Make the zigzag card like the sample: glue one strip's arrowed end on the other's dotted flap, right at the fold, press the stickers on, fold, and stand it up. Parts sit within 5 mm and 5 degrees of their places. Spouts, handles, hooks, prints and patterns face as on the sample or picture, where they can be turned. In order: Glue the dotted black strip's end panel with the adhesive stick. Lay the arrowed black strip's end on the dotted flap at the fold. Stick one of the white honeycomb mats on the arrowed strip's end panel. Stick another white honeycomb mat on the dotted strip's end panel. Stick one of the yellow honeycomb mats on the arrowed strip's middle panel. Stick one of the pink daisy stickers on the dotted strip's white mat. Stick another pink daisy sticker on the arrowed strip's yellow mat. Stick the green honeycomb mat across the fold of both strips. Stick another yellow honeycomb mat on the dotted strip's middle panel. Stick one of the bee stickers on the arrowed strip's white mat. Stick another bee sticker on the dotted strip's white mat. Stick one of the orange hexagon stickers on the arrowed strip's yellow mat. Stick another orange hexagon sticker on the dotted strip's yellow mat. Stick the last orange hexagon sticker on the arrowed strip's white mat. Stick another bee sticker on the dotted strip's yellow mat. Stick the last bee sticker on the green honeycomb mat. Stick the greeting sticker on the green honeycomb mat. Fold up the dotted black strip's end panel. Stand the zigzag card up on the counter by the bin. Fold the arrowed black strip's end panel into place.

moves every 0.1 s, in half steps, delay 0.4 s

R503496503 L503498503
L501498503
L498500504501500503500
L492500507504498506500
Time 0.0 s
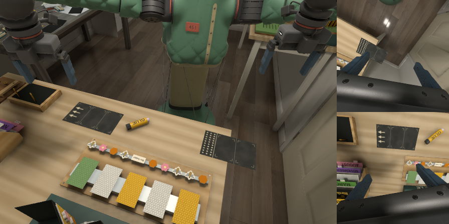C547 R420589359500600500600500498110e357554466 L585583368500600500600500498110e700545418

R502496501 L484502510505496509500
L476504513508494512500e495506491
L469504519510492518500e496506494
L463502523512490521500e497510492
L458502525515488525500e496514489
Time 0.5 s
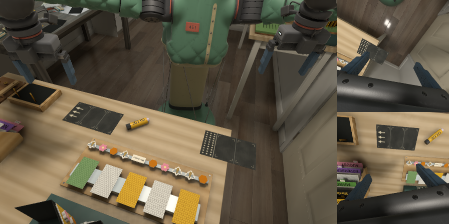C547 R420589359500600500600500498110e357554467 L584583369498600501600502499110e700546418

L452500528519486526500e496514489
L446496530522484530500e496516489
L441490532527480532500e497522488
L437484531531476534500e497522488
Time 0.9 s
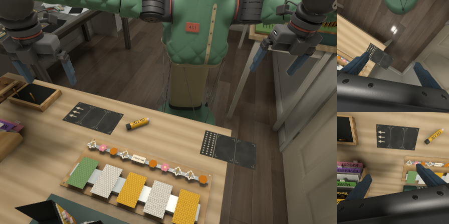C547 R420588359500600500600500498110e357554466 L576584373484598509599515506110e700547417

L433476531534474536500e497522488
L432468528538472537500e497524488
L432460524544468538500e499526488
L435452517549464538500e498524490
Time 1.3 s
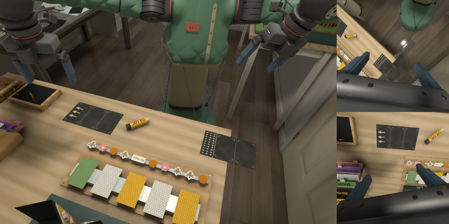C547 R420589359500600500600500498110e357554466 L564584379462590522591533524110e700550416

L437444508554462536500e499526488
L440438497558458536500e497530488
L448436483564458534500e499530488
L457436469568456533500e497534488
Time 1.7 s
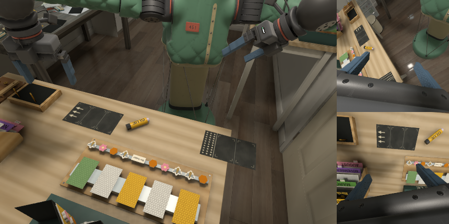C547 R420589359500600500600500498110e357554466 L550577384435568534573543554110e701554415

L464438455572454531500e499532488
L472446441577452529500e497536488
L482460439578454527500e501528494
L488486464570458519500e505512503
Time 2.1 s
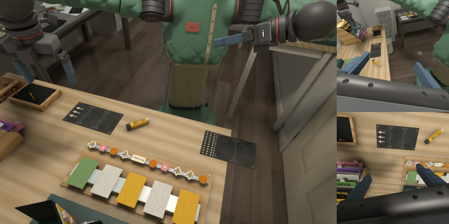C547 R420589359500600500600500498110e357554466 L537564382412533533542525587110e701558414

L486504463568458514500e499506497
L485518441572456511500e488512483
R501498503 L487534413571454508500e479516473
L495538392567452507500e471516467
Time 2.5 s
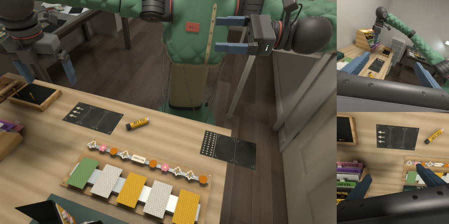C547 R420589359500600500600500498110e357554466 L531555370401502510509476597110e702562414

L501542384562450504500e468516463
L508548391557450500500e466510464
L514560403556450497500e464512464
L518572413558452494500e462514463
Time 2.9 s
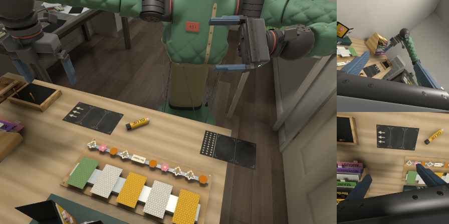C547 R420589359500600500600500498110e356554467 L528561355403499478485431571110e699563411

L522578429559454492500e462516463
L526584444557456491500e463514465
L529588461556458488500e460510466
L529588476555460486500e462510467
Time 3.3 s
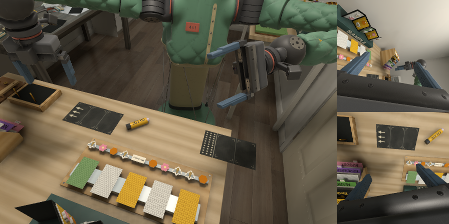C547 R420589359500600500600500498110e357554466 L529571335414513450468411533110e695565406

L530586492552464482500e464516468
L529582504550468481500e461512469
L530576516548470482500e462512472
L528568526546472481500e466514473
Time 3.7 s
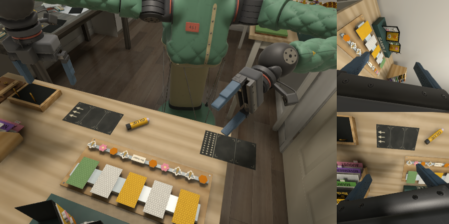C547 R420589359500600500600500498110e357554467 L534592321437547438459412476110e686568399

L527560532544476481500e468518474
L525552538542480480500e465514475
L526544540538482480500e469516477
L523536541535484481500e470512480
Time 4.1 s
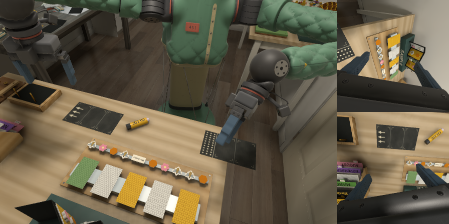C547 R420589359500600500600500498110e357554467 L540609323459575448459434437110e681570394

L521528540533486482500e470510480
L521526540530488483500e475518482
L518514537527490484500e477514483
L517514534522494486500e476514485
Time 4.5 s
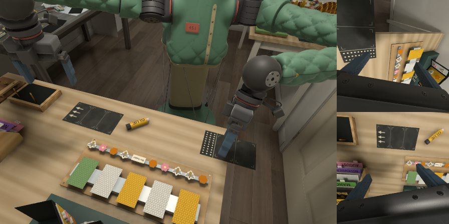C547 R420588359500600500600500498110e357554467 L545620330477592468462461416110e676572391

L513510530519494487500e480512486
L511504525516494490500
L509500519512496492500
L510502518510498493500
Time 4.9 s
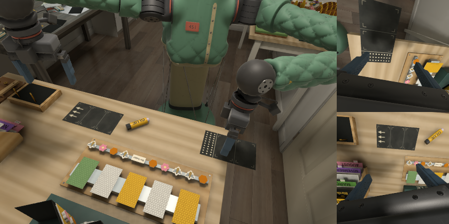C547 R420588359500600500600500498110e356553467 L548625337490598485466482408110e673573389

L506500511507500494500
L504498506
hold
hold
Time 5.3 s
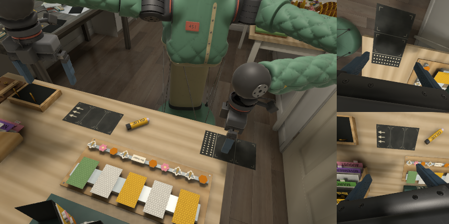C547 R420589359500600500600500498110e356553467 L551627343498600498469497405110e671574387

hold
hold
L501496503
L503494503
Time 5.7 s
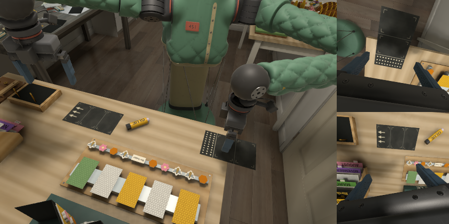C547 R420589359500600500600500498110e356553467 L551627343500600500469500405110e670574387

hold
L503496503
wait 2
R517506506503508499460 L501516503500500500460
R532516508506514496460 L503536503
R541524508509518495460 L503552503
R543526507509520495463 L501556503499498502500
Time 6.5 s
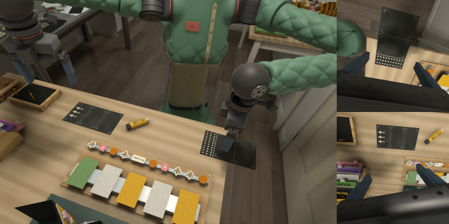C547 R420589359500600500600500498110e356553467 L551627344500600500469500405110e670574387

R549528509510522493500 L501554503
R548526511510522493500 L503544503
R550528512510524493500 L501534503
R549528509510524493500 L501524503
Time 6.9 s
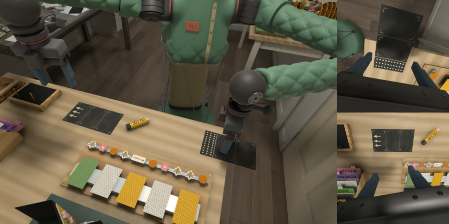C547 R426593360503600505599498488070e358553463 L551636344500600500469500405076e670580387

R549530509510524493500e517494468 L501512503
R550530510510524493500e517494468 L501504503e489506495
R550528510510524493500e514500469 L491504500e483502490
R549528507510522492500e515500467 L478504499
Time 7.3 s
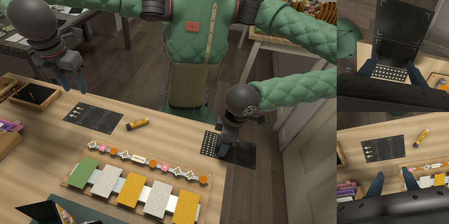C547 R436599361509599511595495471045e359553459 L551645344500600500469500405070e670584387

R548530506510522492500 L462504496
R548528506510524493500 L454504494
R549528509511524494500 L450504495
R550528510510524493500 L452504495
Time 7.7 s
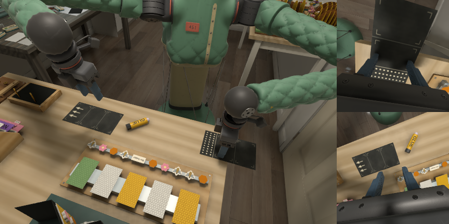C547 R445605363515598515590493456045e361552456 L551645344500600500470500405070e670583386

R549528509510522493500e514502469 L458504496
R547530508510522493500e513502471 L467502496
R546532506510524493500e513506471 L480492500
R541536506510524493500e513510473 L500484500501500503540
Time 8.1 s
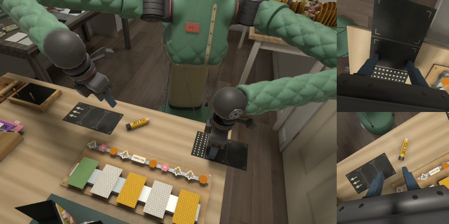C547 R456613364524595521579494439045e363553450 L540645343500600500469500405070e660584381

R539540507510524493500 L533480491504500506500
R534540507510524493500 L568484481507500510500e551508523
R526540505510522493500 L589488473508498510500e566512533
R520540505509520495500 L595490471510498511500e564514534
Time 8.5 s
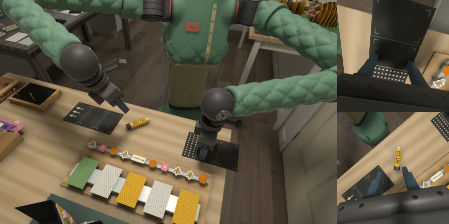C547 R466621365532592522567495426045e365554446 L535645342500600500469500405070e656584379

R514538504507518494500 L582492474508500510500
R508534502507516494500 L567492478507500510500
R504518502 L535494490
L514496498
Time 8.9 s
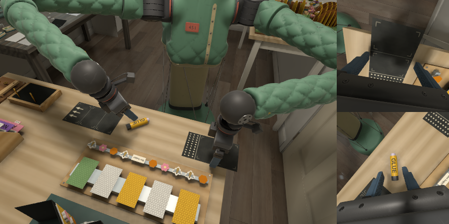C547 R472630366540589523553498415045e365557444 L549642337493600505470503405110e670585386

L502498501500500500500
R501496503 L502498501
hold
hold
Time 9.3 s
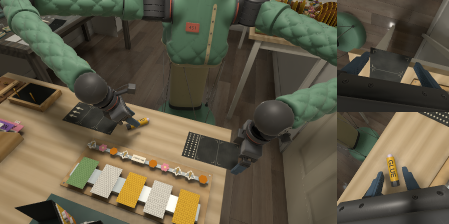C547 R473637366544587523546500411045e365560444 L560642333488599509470505405110e677587390

R503496503
R503494503
R503494503
hold
hold
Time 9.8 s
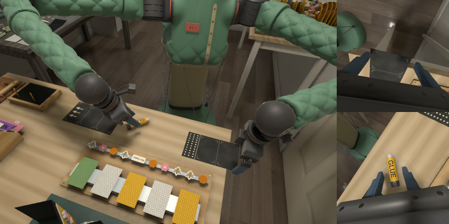C547 R473636366544587523546500411045e365560444 L560642333488599510470506405110e677587391

R501504503500500500495 L503510503
R501512503 L504520506
R501518503 L506516511
R501520503 L507506514
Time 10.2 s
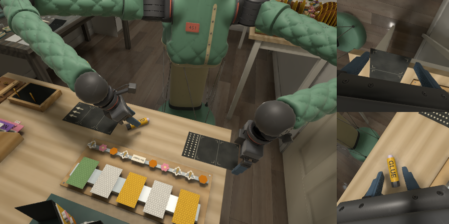C547 R474636366544587523546500411045e365560444 L560642333488599510470506405110e677587390

R501520503e508504484 L504506511495500502500
R501516503e507502485 L501508507489500504500
R502512501e507504485 L503506503
R501510503e507506485 L504500502497500501500
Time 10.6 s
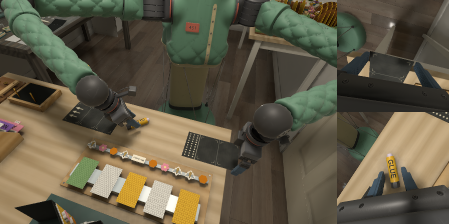C547 R473640366544587523546500411040e365562443 L561645334488599510470506405110e678589391

hold
hold
hold
R504496502500502500460 L501498503500500500490
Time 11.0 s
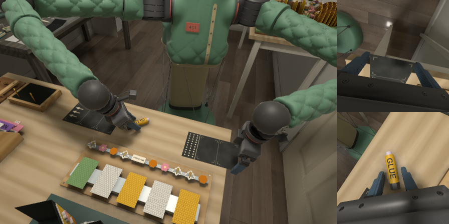C547 R473644366544587523546500411040e365562443 L561647335486599505470501405110e680590393

hold
hold
hold
hold
hold
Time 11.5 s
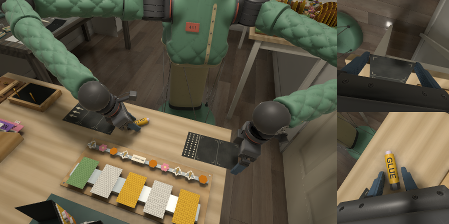C547 R473644366545586523545500411040e365562443 L561647335487599505470501405107e680589393

R501484503497498503500 L501496498498500499490
R502464501493496506500 L498496495
R503448497486494511500 L498496495
R507446494479490517500e517462486
R513452491475488521500e523456480
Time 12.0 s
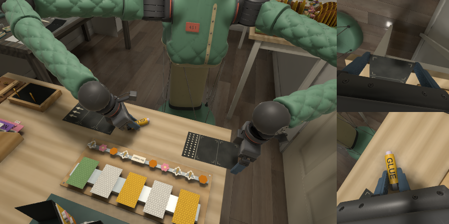C547 R473644366545586523545500411021e365562443 L561647335487599505470501405107e680589393

R522458486475488521500e529454471
R529464480474486523500
R534472478474486523500
R539482476474488523500
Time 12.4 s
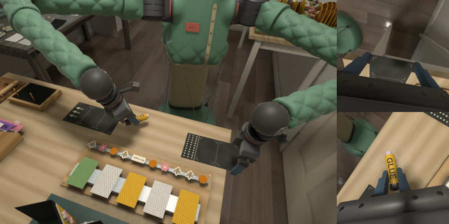C547 R474635365537591516550495413021e366557443 L560647334487599504470500405107e679589392

R541488477475488521500
R544494476473486521500
R543496473473486521500e557460447
R542494475472488522500
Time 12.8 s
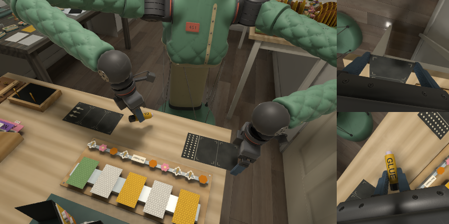C547 R479628361520598501559489420021e372547438 L560647334487599504470500405107e679589392

R544492476474488523500
R544496476475488521500
R542496475475486521500
R542494475475486521500e572470449
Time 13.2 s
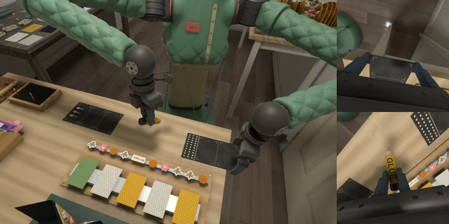C547 R489627354503598481570484430021e385535426 L560647334487599504470500405107e679589392

R545492474472486522500
R544492476473488521500 L501496503
R544492476473488521500
R545492474475488521500
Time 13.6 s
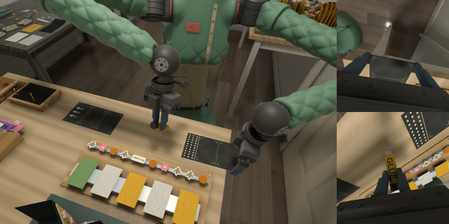C547 R498627349490592463579484440021e398528417 L560647334487599504470500405107e679589392

R545492474474486523500
R544494476472486522500e563518450
R544496476472488522500e560532446
R541500477475488521500
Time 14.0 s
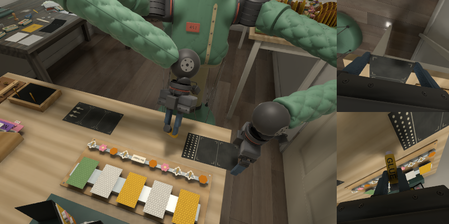C547 R507626343481581444586487451021e413522408 L561647334487599504470500405107e679589392

R540502479475488521500
R534510483476488518500
R527520488483492514500
R514526493490494507500
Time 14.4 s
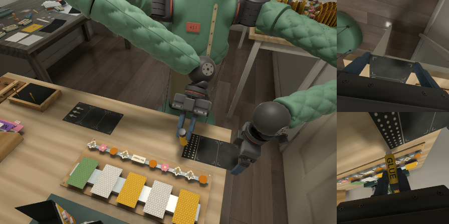C547 R517626337474565428592493461021e427524399 L561647334487599504470500405107e679589392

R504522500497498503500
R497514503
R497512503
R497508501
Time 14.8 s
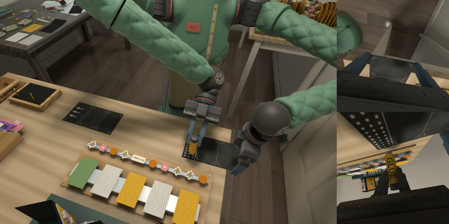C547 R523628333473551419595499468021e437525394 L561647334487599504470500405107e679589392

R499504502
L499498502499502502500
hold
R497504501
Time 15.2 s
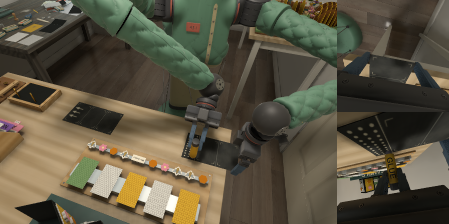C547 R524632333473550418595500469021e440528391 L561646334487599505470501405107e679589392

hold
R502502514
R510498535
R518498557
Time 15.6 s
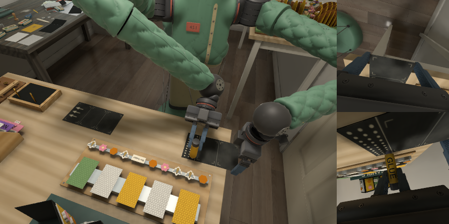C547 R524632333473549417595500469021e440528391 L561647334486599505470500405107e679589392

R521498569
R519498573e527500490
R519498573e528500491
R507498556
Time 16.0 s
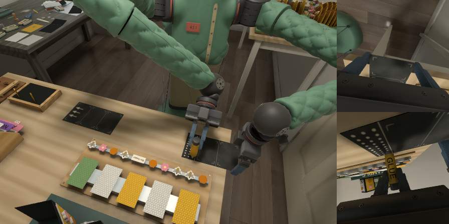C547 R525632337473549417595500469021e442527391 L561647334486599505469500405107e679589392

R488498532
R473498496
R473498463
R477498441
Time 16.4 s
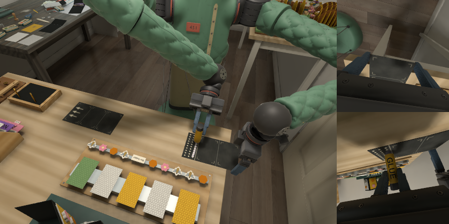C547 R530632352473550418595500469021e447526390 L561647334486599504469500405107e679590392

R479498435
R480498434
R478498433
R476498452e482510501
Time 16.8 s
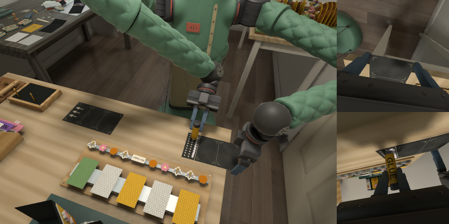C547 R526632350473550418595500469021e443526391 L561646334486599504469500405107e679589392

R473498483e483506503
R482498520e488504501
R500500548e502506496
R515500564e518506490
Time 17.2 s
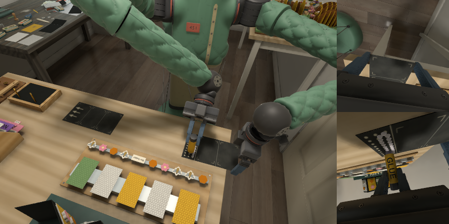C547 R521632334473550418595500468021e436527393 L561647334486599505469500405107e679589392

R520500571e523504488
R519500573
R520500575
R515494558
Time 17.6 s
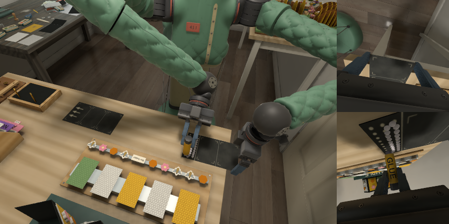C547 R519632339473549417595500469021e436527393 L561647334486599505469500405107e679589392

R506484529
R500478509
hold
hold
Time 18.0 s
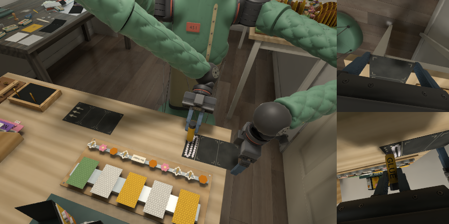C547 R524632354473550417595500469021e441526392 L561647334486599505469500405107e679589392

hold
hold
hold
R497498503
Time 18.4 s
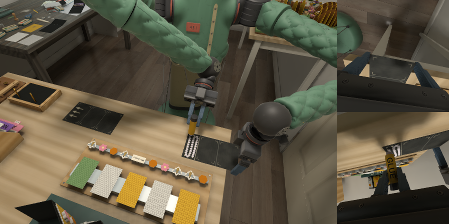C547 R524630355473550418595500469021e441524393 L561646334486599504469500405107e679589392

hold
R497498503
hold
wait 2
R482492505507502494500
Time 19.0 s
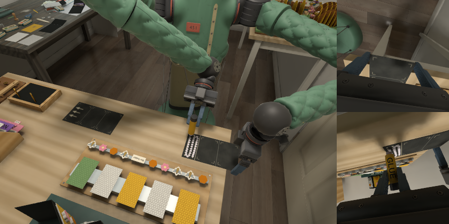C547 R524630355473550418595500469021e440524393 L561647334486599504469500405107e679589392

R466488511518504489500
R456490515525506485500
R453496516530506483500
R453500516533506482500e407514543
R450502517533508480500e408518546
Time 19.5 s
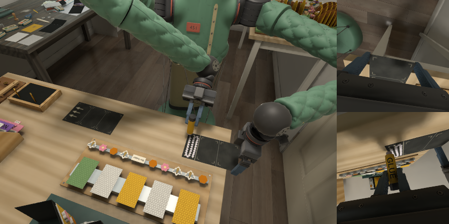C547 R521629356474556421594499467021e433524396 L561647334486599505469500405107e679589392

R452504518533508482500
R452504518533508482500
R455502517533506482500
R455502517533508482500
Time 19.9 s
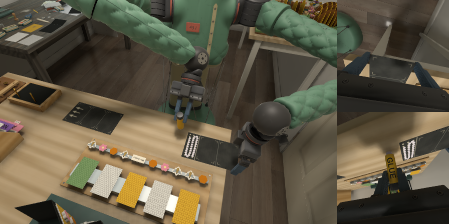C547 R511629359479575437592494462021e414525406 L561646334486599504469500405107e679589392

R454502519533508482500
R454500519533508482500
R456500519533506482500e446534541
R456500519533506482500
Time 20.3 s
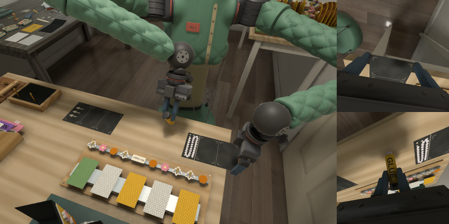C547 R502630362486589456590492456021e400530414 L561647334486599504469500405107e679589392

R456498519533508482500
R456498519533508482500
R457498518533508482500
R457500518534508483500
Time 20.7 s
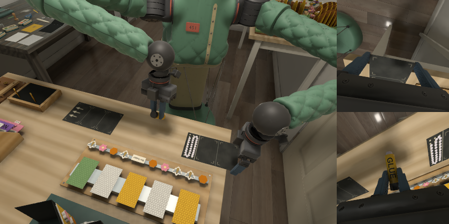C547 R491631367499598482585491449021e382538428 L560647334486599504469500405107e679590392

R459502518533506485500e474534519
R461506517532506484500e481534513
R463514518533508482500e482538511
R466522517533508482500
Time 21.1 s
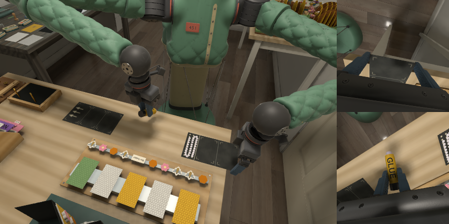C547 R481631370513599506581493442021e373548436 L560646334486599504469500405107e679590392

R475528515529506485500
R483532512526506488500
R492536507515504491500
R496536505
